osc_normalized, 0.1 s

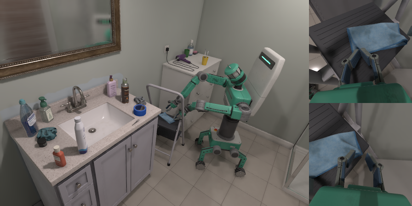R 696 -115 544, 62 -6 -78, 19 -96 22, 30. L 589 -18 494, 70 28 -66, 60 -73 33, 1. Base. Camera 635 1697 1742, 10 -84 -53, -98 -16 7

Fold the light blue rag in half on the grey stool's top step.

[-0.023, 0.020, 0.106, 0.000, 0.000, 0.000, 0.41, 0.000, 0.000, 0.000, 0.000, 0.000, 0.000, 0.99, 0.000, 0.000, 0.000]
